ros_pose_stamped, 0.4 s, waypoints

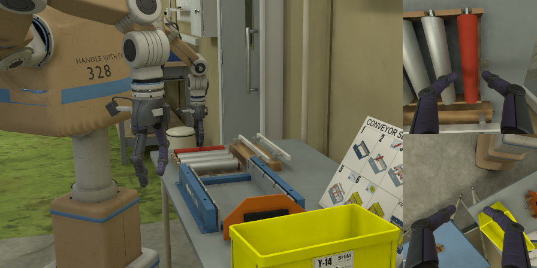R 387 -293 295, 0 0 -100, -9 100 0, 50, tips 0 -34 146, 0 32 146. L -33 705 71, 0 0 -100, -63 78 0, 42, tips 0 30 146, 0 -29 147. Base. Camera 915 -1106 613, -45 86 -24, 89 45 -3
right_pose: {position: {x: 0.3867, y: -0.2930, z: 0.2953}, orientation: {x: 0.043, y: -0.999, z: -0.001, w: 0.001}}
right_gripper: {position: 0.0497}
right_thumb: {thumb_x: 0.0000, thumb_y: -0.0338, thumb_z: 0.1458}
right_index: {index_x: 0.0000, index_y: 0.0325, index_z: 0.1464}
left_pose: {position: {x: -0.0326, y: 0.7050, z: 0.0713}, orientation: {x: -0.334, y: 0.943, z: 0.002, w: 0.002}}
left_gripper: {position: 0.0423}
left_thumb: {thumb_x: 0.0000, thumb_y: 0.0300, thumb_z: 0.1464}
left_index: {index_x: 0.0000, index_y: -0.0289, index_z: 0.1469}
base: {forward: 0.0000, left: 0.0000, turn_left: 0.000}

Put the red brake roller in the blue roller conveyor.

right_pose: {position: {x: 0.3867, y: -0.2928, z: 0.2954}, orientation: {x: 0.042, y: -0.999, z: -0.001, w: 0.000}}
right_gripper: {position: 0.0505}
right_thumb: {thumb_x: 0.0000, thumb_y: -0.0340, thumb_z: 0.1458}
right_index: {index_x: 0.0000, index_y: 0.0331, index_z: 0.1464}
left_pose: {position: {x: -0.0330, y: 0.7054, z: 0.0618}, orientation: {x: -0.334, y: 0.943, z: 0.002, w: 0.002}}
left_gripper: {position: 0.0439}
left_thumb: {thumb_x: 0.0000, thumb_y: 0.0302, thumb_z: 0.1463}
left_index: {index_x: 0.0000, index_y: -0.0299, index_z: 0.1471}
base: {forward: 0.0001, left: 0.0000, turn_left: 0.000}
